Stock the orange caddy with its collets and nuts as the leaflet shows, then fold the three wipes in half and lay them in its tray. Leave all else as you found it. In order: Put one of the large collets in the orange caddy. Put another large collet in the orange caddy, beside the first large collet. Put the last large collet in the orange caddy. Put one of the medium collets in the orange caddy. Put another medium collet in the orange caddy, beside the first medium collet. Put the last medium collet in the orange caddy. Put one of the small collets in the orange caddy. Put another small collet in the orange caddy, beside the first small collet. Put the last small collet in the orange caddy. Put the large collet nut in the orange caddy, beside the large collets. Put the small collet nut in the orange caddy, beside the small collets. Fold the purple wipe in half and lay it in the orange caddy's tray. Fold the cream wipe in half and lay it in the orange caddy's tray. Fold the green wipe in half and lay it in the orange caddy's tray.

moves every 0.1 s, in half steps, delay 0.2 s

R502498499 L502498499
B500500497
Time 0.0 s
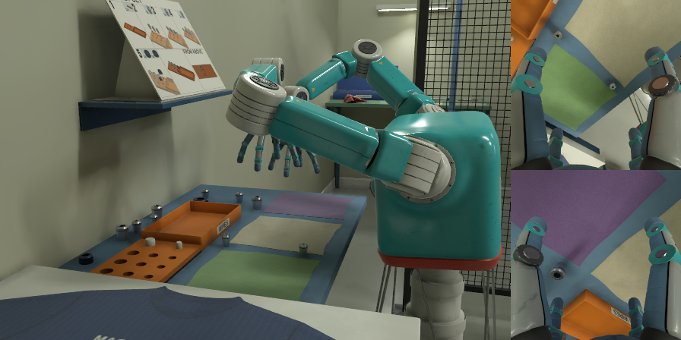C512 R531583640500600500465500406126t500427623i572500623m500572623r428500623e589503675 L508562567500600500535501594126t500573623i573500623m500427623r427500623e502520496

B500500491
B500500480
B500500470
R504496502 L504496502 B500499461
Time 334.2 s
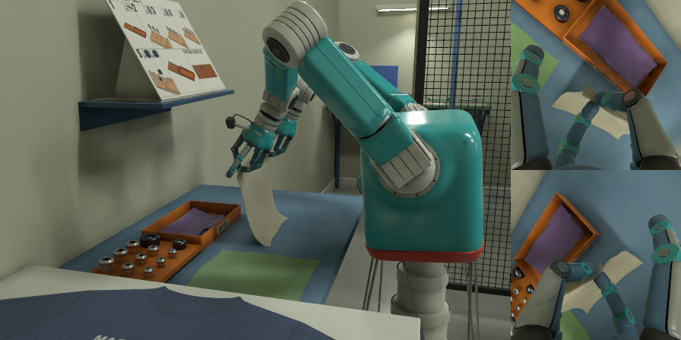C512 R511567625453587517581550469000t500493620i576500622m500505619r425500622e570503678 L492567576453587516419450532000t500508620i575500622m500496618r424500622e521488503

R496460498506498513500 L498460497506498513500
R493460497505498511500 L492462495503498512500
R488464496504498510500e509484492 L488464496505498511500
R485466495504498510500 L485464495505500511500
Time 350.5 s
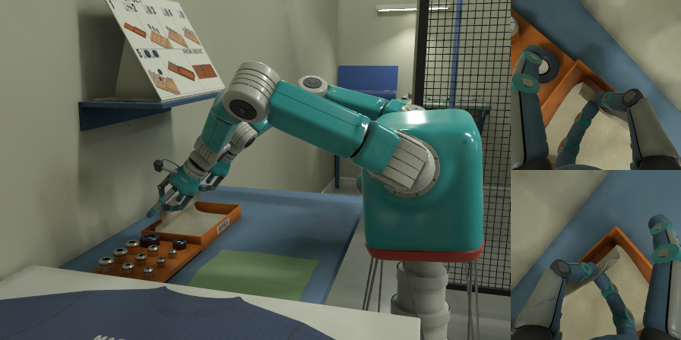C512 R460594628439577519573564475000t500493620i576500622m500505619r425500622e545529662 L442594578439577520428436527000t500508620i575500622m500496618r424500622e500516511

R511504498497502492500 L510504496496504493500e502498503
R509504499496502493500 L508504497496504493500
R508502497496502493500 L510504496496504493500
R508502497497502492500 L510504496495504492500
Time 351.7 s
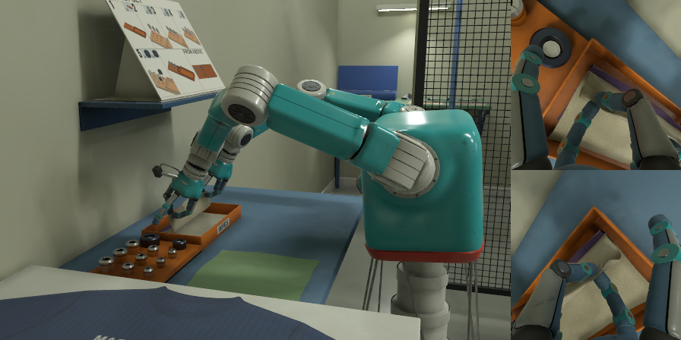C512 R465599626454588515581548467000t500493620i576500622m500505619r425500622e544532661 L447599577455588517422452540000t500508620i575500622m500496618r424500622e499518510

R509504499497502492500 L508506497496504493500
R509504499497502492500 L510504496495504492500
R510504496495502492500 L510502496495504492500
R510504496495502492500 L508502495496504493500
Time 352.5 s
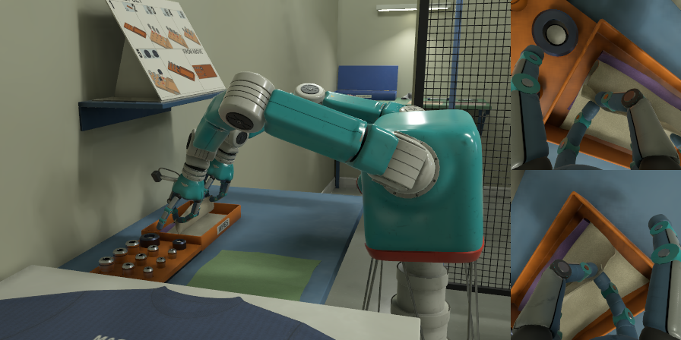C512 R469602625467594511586535462000t500493620i576500622m500505619r425500622e543535661 L451602575468594512419466549000t500508620i575500622m500496618r424500622e498521510

R510504496496502493500 L510502496496504493500
R510502496496502493500 L510504496497504495500
R511504498497502492500 L511504498496504493500
R511504498498502494500 L511502498496504493500
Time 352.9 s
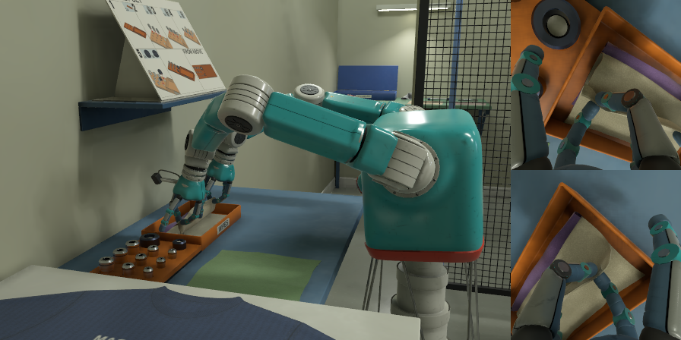C512 R470603624472596509587529461000t500493620i576500622m500505619r425500622e543535660 L453603575473596510419472552000t500508620i575500622m500496618r424500622e497522511

R511502498497502495500 L510504496497504495500
R511502498497502495500 L510504496497502495500
R511504498498500494500 L510504496497502495500
R510504496498500494500 L510504496497502495500
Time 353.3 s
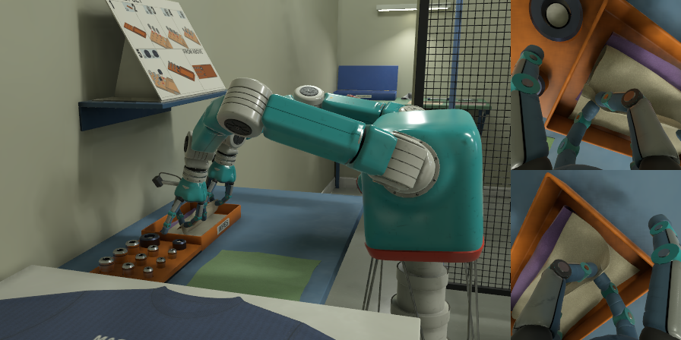C512 R472605624477597507588524459000t500493620i576500622m500505619r425500622e543536660 L455605574478597508420477555000t500508620i575500622m500496618r424500622e497524511

R508504497497502495500 L510504496497502495500
R509504499497502495500 L510504496497504495500
R509504499 L508504497
R508502497499500498500 L508502497499502498500
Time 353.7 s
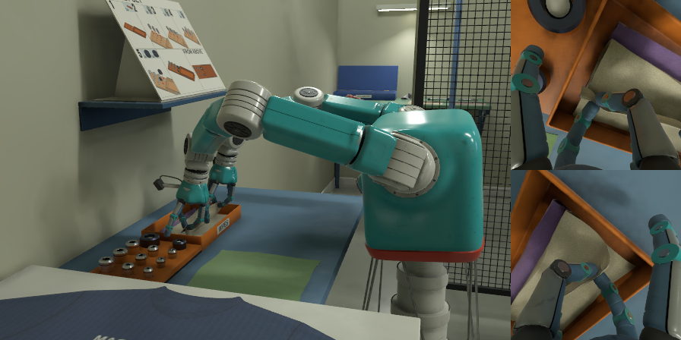C512 R474606623481598506589519458000t500493620i576500622m500505619r425500622e543538660 L457607574482598506420482557000t500508620i575500622m500496618r424500622e496525511

R506500498 L505500497499500498500
L503498498
hold
hold
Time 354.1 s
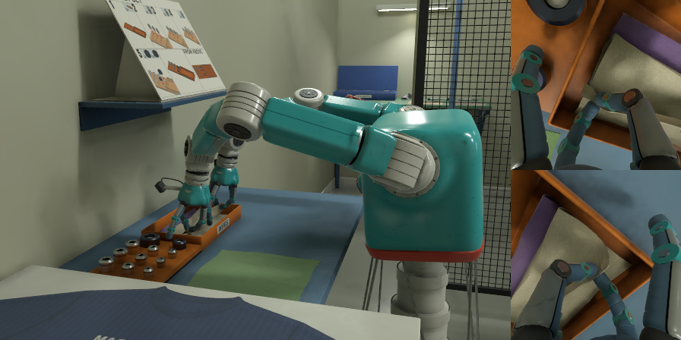C512 R476608623483598504589517457000t500493620i576500622m500505619r425500622e543538660 L458608573484599505420484558000t500508620i575500622m500496618r424500622e496525511

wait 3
Rm500489494
Rt500504498i504500498m500494497r495500498 Lt500495497i505500498m500505497r496500498
Rt500496501i512500493m500504501r488500494 Lt500503501i514500492m500495502r489500494
Rt500491503i519500488m500512504r484500490 Lt500508502m500487504r482500489
Rt500490503m500513504r486500490 Lt500509503i514500491m500486505r486500491
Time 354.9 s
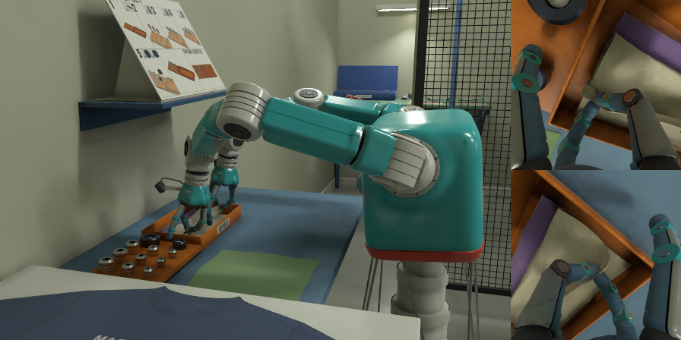C512 R476608623483598504589517457000t500492621i578500621m500505619r422500621e543538661 L458608573484599505420484558000t500509620i578500621m500496619r422500621e496525511

Rt500493502i510500493r493500494 Li511500492r490500492
Rm500505501r495500496 Lt500503501r495500495
Lm500499500
Ri502500498
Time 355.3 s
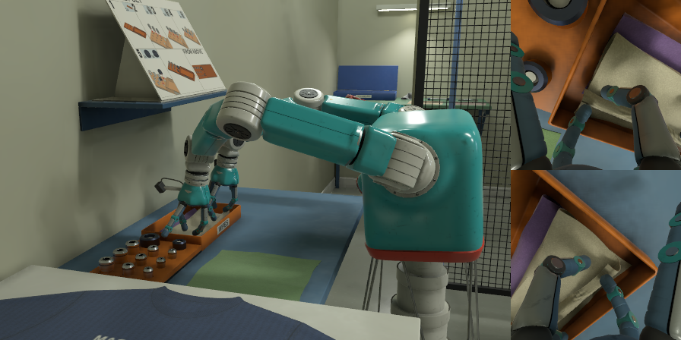C512 R476608623483598505589517457021t500483623i595500610m500517623r411500614e543538661 L458608573484599505420484558021t500518623i594500610m500483623r406500611e496525511

R503496498r497500497 L503496501r499500500
Rr497500497 L504496500r499500500
R504494500 L504494500
R504494500r498500498 L503494498
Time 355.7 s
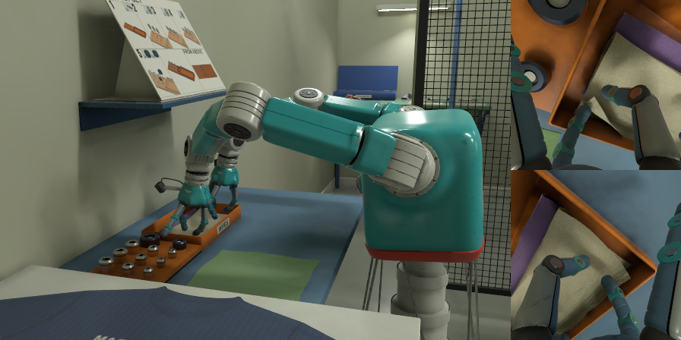C512 R476608623483598504589517457022t500482623i595500610m500518623r409500613e543538661 L458608573484599505420484558022t500518623i596500609m500483623r403500608e496525511

R503494498r497500498 L503494498
R505494497 L503494498
R505494497 L504494500
R504492500r497500497 L506492498
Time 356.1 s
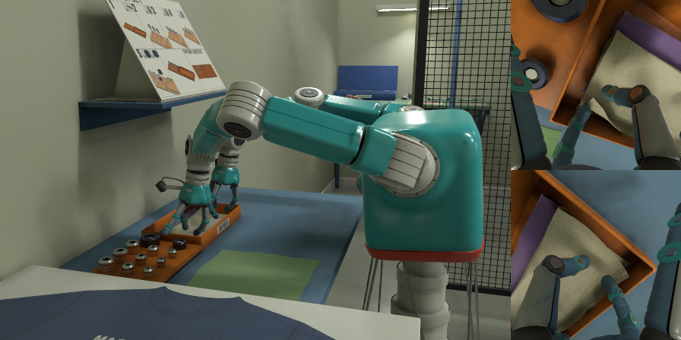C512 R476607623483598505589517457022t500482623i595500610m500518623r409500613e543538661 L459607573484599505420484558022t500518623i596500609m500483623r403500608e496525511

R504490500r497500497 L506490498
R506488498r497500497 L505490497
R506486498 L506488498
R505486497 L506484498
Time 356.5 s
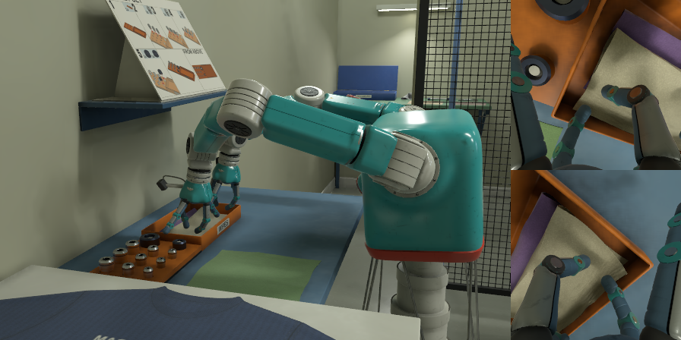C512 R477606622483598505589517457022t500482623i595500610m500518623r409500613e543537661 L460606573484599505420484558022t500518623i596500609m500483623r403500608e497524510

R508482497 L506480498
R508480497 L508478497
R506478498 L508478497
R505480497 L505480497
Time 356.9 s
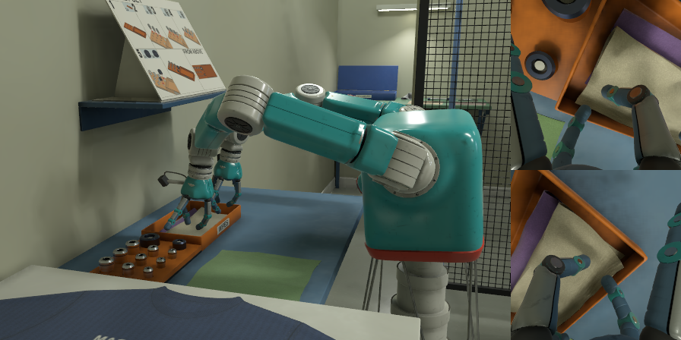C512 R478603622483598505589517457022t500482623i595500610m500518623r409500613e544535662 L461603572484599505420484558022t500518623i596500609m500483623r403500608e497522509

R505482497 L503482498
R506484498 L503484498e506488501
hold
hold
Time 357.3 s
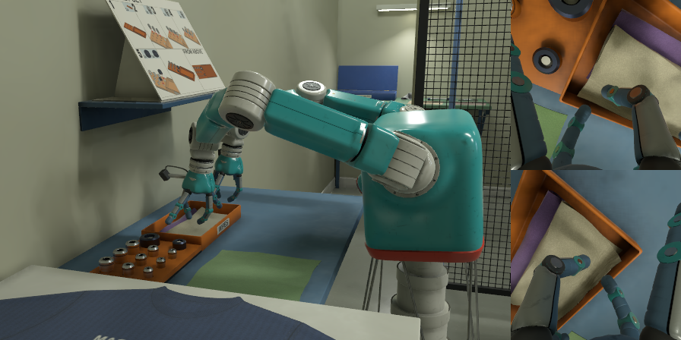C512 R479599622483598505589517457022t500482623i595500610m500518623r409500613e545532662 L462599572484599505420484558022t500518623i596500609m500483623r403500608e498519508

hold
hold
L503496501
hold
L503496501
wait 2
L504496500t500503500m500496500
L506496498t500511500m500488500
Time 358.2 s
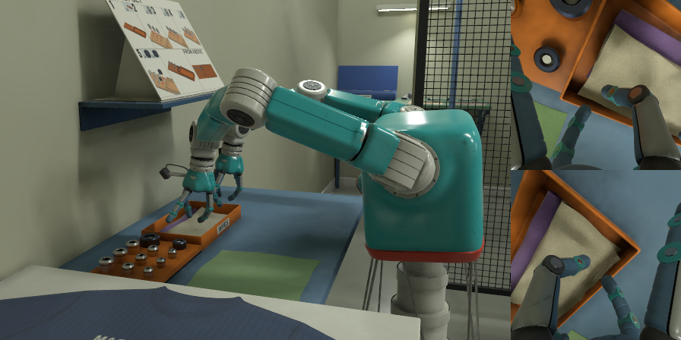C512 R479599622483598505589517457022t500482623i595500610m500518623r409500613e545532663 L462599572484599505420484558022t500518623i596500609m500483623r403500608e499519509

L508496495500498500500t500519500m500480500
L513498491499498498500t500524500m500475500
L517498489499498498500t500526500m500472500
L519498488501496497500t500526500m500472500
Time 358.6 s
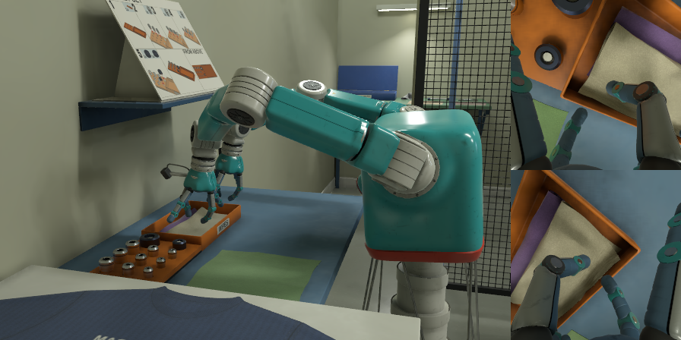C512 R479599622483598505589517457022t500482623i595500610m500518623r409500613e545532663 L463599572484599505420484557042t500528623i596500609m500473623r403500608e499518508

L523498488501496497500t500528499m500471499
L528498485498496497500t500521499m500480499
L531498482498494497500t500511499m500488499
L533498481500494496500
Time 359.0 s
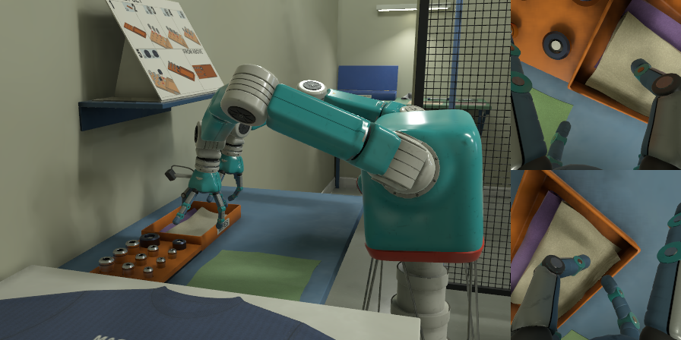C512 R479599622483598505589517457022t500482623i595500610m500518623r409500613e545532663 L468599569486599504418486555118t500567624i596500609m500435624r403500608e500516505

L535498480501494497500
L535498480500494496500
L535498480500494496500
L532500480500494496500
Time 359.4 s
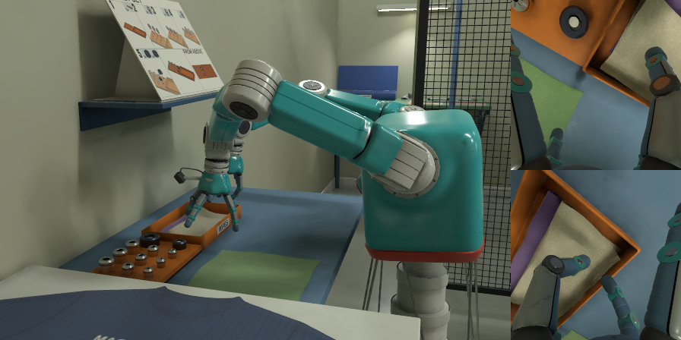C512 R479599622483598505589517457022t500482623i595500610m500518623r409500613e545532663 L474599565488599503415488552126t500573623i596500609m500427623r403500608e501514502

L533500481500494496500
L535498480498494497500
L535498480498494497500
L535498480498492494500e507488488
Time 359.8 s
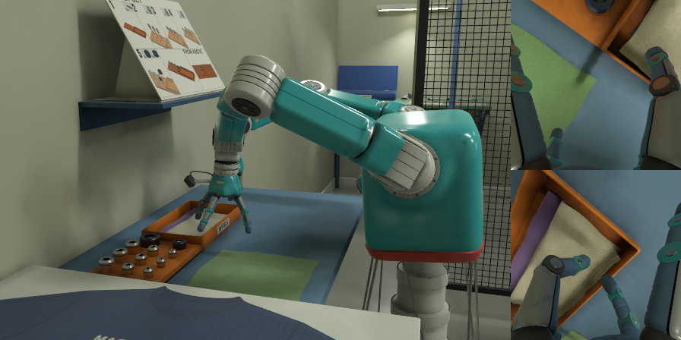C512 R479599622483598505589517457022t500482623i595500610m500518623r409500613e545532663 L482600560492600502412492547126t500573623i596500609m500427623r403500608e502512497

L533498481498492494500
L533500481500494496500
L535504480500494496500
L534502483500494496500
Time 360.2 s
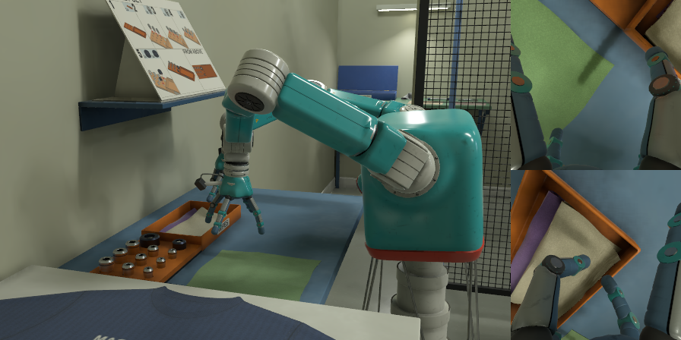C512 R479599622483598505589517457022t500482623i595500610m500518623r409500613e545532662 L488600557495600501410495543126t500573623i596500609m500427623r403500608e503510495

L534502483
L536504482499496498500
L537504484498494497500
L535506485
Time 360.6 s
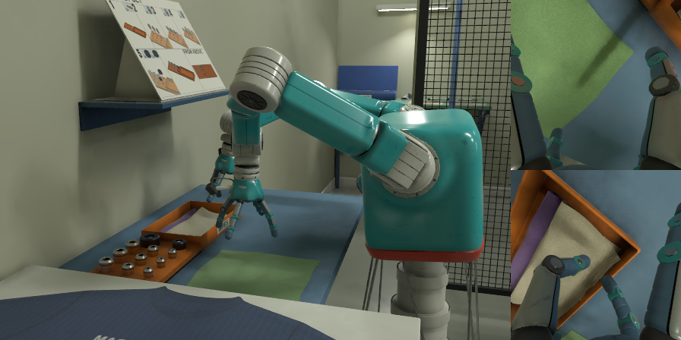C512 R479599622483598505589517457022t500482623i595500610m500518623r409500613e545532662 L496601553497600501408497540126t500573623i596500609m500427623r403500608e504509492

L534506483501498497500
L534506483501496497500
L531512485e503496501
L527520487
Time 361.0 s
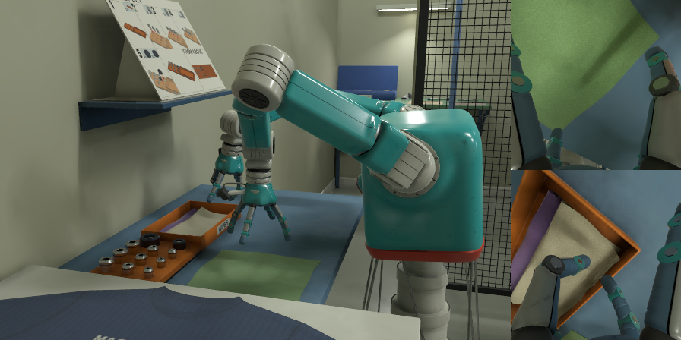C512 R479599622483598505589517457022t500482623i595500610m500518623r409500613e545532662 L503603549500600500407500537126t500573623i596500609m500427623r403500608e505508490

L518524491
L510526496
L504524500
L503520501
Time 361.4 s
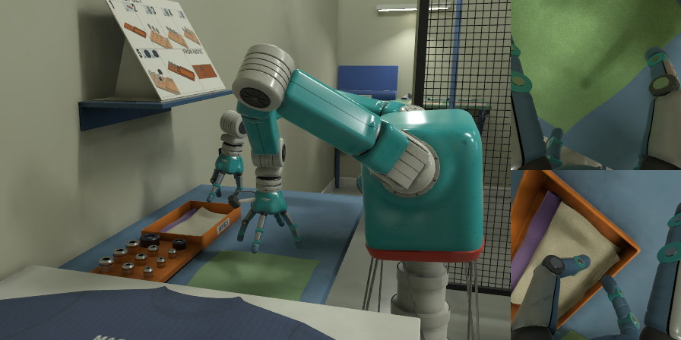C512 R479599622483598505589517457022t500482623i595500610m500518623r409500613e545532663 L509607546500600500407500536126t500573623i596500609m500427623r403500608e505508490

L502516499
L502512499
L502508499
hold
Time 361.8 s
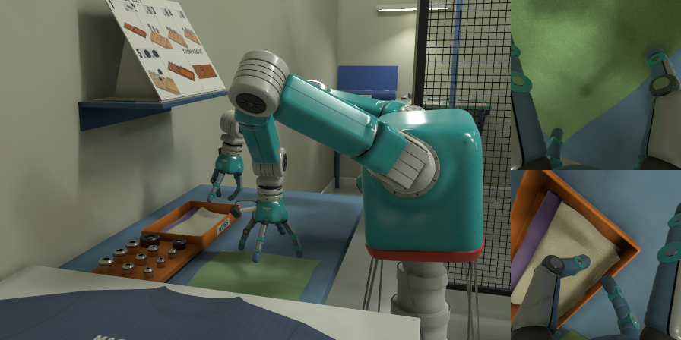C512 R479599622483598505589517457022t500482623i595500610m500518623r409500613e545532663 L509613546500600500407500536126t500573623i596500609m500427623r403500608e503511493

L502500499
hold
hold
hold
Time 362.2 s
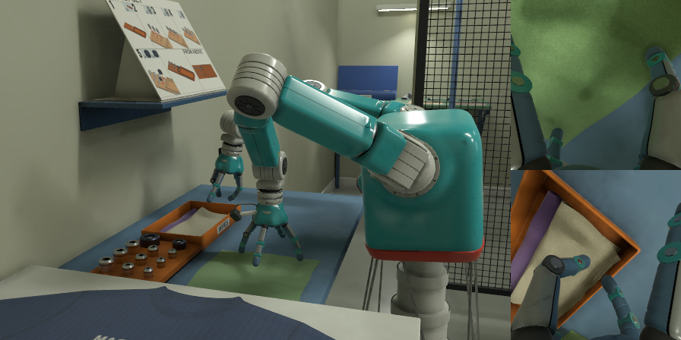C512 R479599622483598505589517457022t500482623i595500610m500518623r409500613e545532663 L509614546500600500407500536126t500573623i596500609m500427623r403500608e502512493

hold
hold
L500498500
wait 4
L502500499
hold
L502500499
L502500499
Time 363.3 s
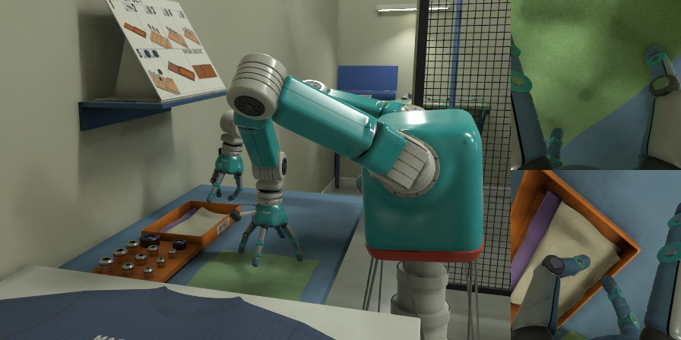C512 R479599622483598505589517457022t500482623i595500610m500518623r409500613e545532663 L509615546500600500407500536126t500573623i596500609m500427623r403500608e502512493

L502502499
L502502499
L500502500
hold
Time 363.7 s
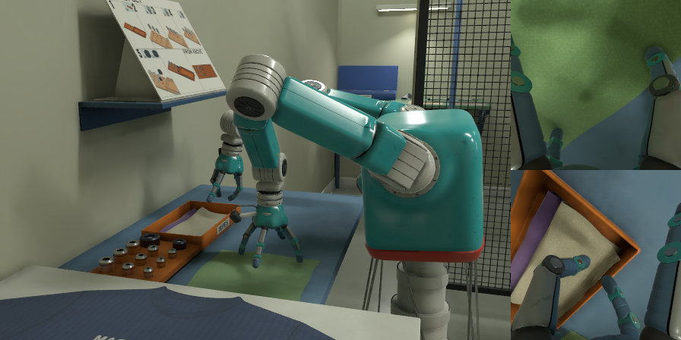C512 R479599622483598505589517457022t500482623i595500610m500518623r409500613e545532663 L509615546500600500407500536126t500573623i596500609m500427623r403500608e502513494

L502500499
L502500499
hold
L503500501
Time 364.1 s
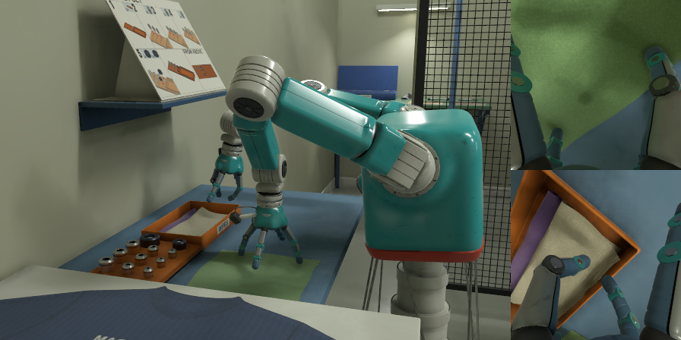C512 R479599622483598505589517457022t500482623i595500610m500518623r409500613e545532663 L509616546500600500407500536126t500573623i596500609m500427623r403500608e502513494

L504502502
L503500505
L504500507
L506500510
L506500513t500499501
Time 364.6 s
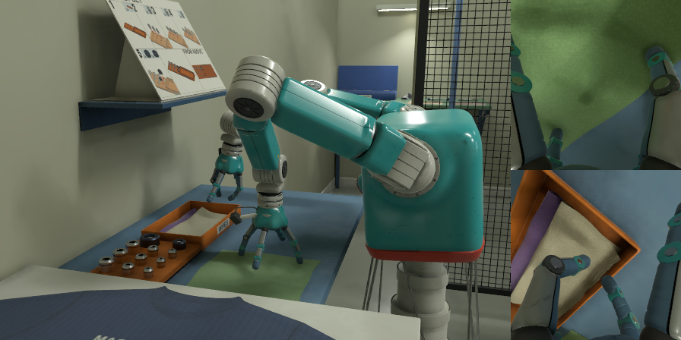C512 R479599622483598505589517457022t500482623i595500610m500518623r409500613e545532663 L509616547500600500406500535126t500573623i596500609m500427623r403500608e502513495

L507500515
L508500516
L509500518t500498500m500502501
L510500520
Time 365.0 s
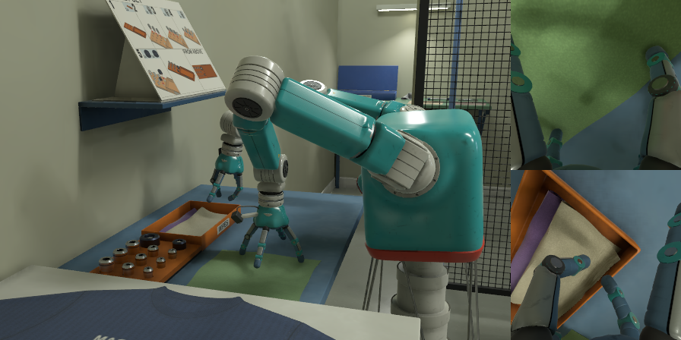C512 R479599622483598505589517457022t500482623i595500610m500518623r409500613e545532663 L510616549500600500406500535126t500574623i596500609m500426623r403500608e501513497

L509500518
L509500518t500498501
L509500518m500503501
L507500519t500498501
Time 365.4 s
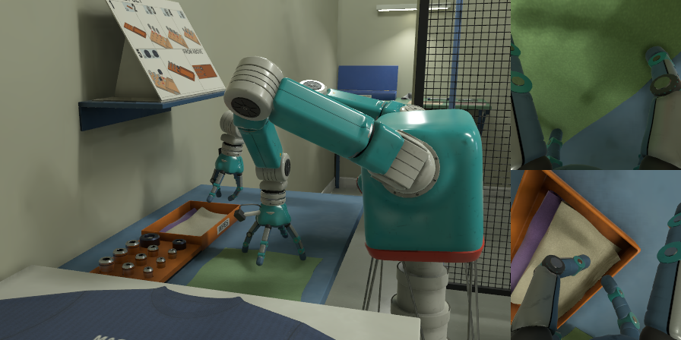C512 R479599622483598505589517457022t500482623i595500610m500518623r409500613e545532662 L511616552500600499407500535126t500573623i596500609m500426623r403500608e501513500

L507500519m500503502
L510500520t500498501
L510500520
L510500520m500504501
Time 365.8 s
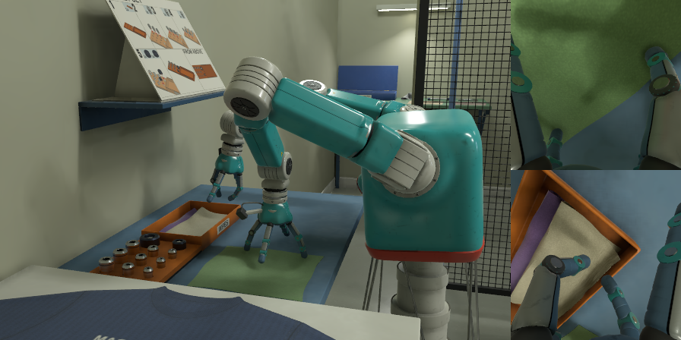C512 R479599622483598505589517457022t500482623i595500610m500518623r409500613e545532662 L512616556500600499406500535126t500573623i596500609m500426623r403500608e501514505

L509500518m500504501
L509500518
L508500521
L508500521m500503501
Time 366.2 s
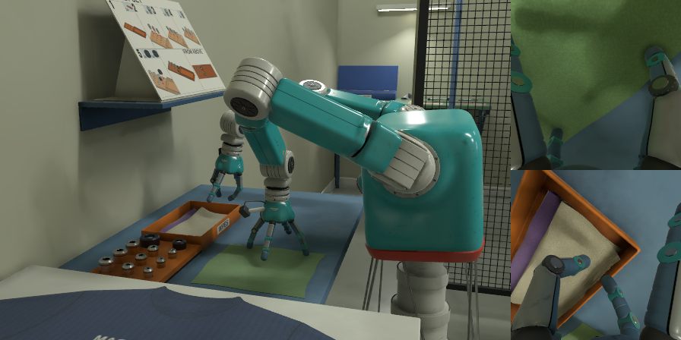C512 R479599622483598505589517457022t500482623i595500610m500518623r409500613e545532663 L514616559500600499407500536126t500573623i596500609m500427623r403500608e501514507

L509500518
L509500518
L510500520
L510500520
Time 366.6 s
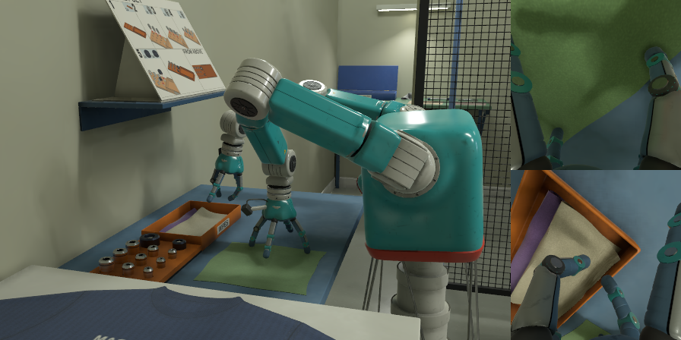C512 R479599622483598505589517457022t500482623i595500610m500518623r409500613e545532663 L515616563500600499407500536126t500573623i596500609m500428623r403500608e501514511

L509500518m500502501
L507500519
L507500519t500498500
L508500516m500502501
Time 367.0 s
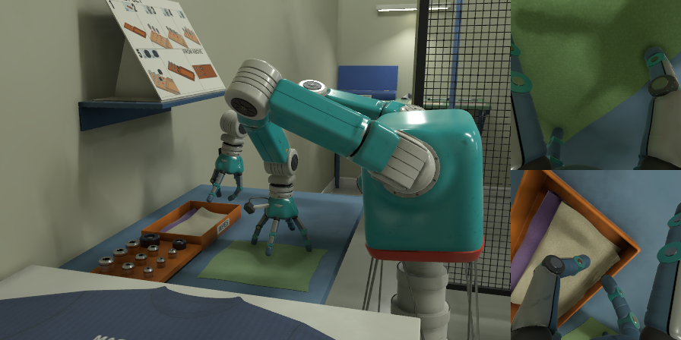C512 R479599622483598505589517457022t500482623i595500610m500518623r409500613e545532663 L517616566500600499407500536126t500573623i596500609m500428623r403500608e501515515

L509500513m500502501
L508500512
L506500510
L504500507t500499501
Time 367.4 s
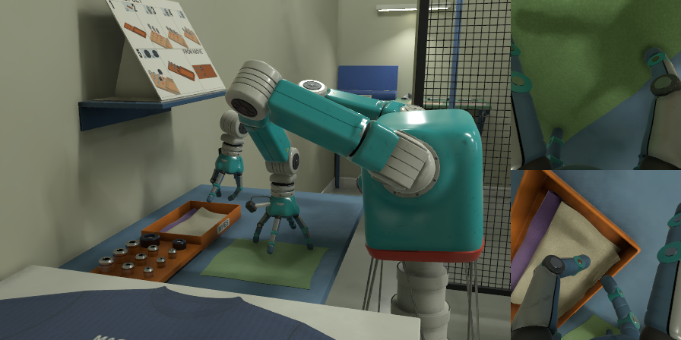C512 R479599622483598505589517457022t500482623i595500610m500518623r409500613e545532663 L517616569500600499407500536126t500572623i596500609m500428623r403500608e501515517

L503500505t500500501
hold
hold
Lm500501500
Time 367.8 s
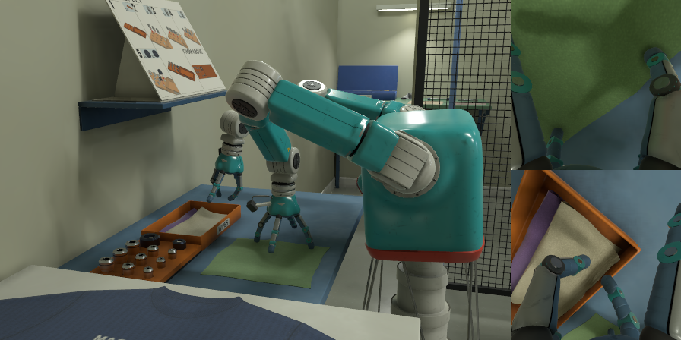C512 R479599622483598505589517457022t500482623i595500610m500518623r409500613e545532663 L518616570500600499407500535126t500572624i596500609m500428623r403500608e501515518

hold
Lt500500499
L502498503
L501496502
L503492501
L503486501t500491500m500509500
